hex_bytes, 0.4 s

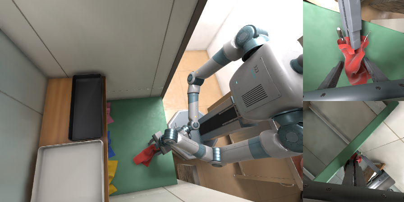R 199 1022 136, -86 8 -51, 24 -82 -52, 4. L 132 1031 108, -24 96 -14, 52 0 -85, 74. Base. Camera 1850, 11 91 40, 99 -12 0

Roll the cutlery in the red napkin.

800800800800800800FC87FD8018067FD8068017B3800800800
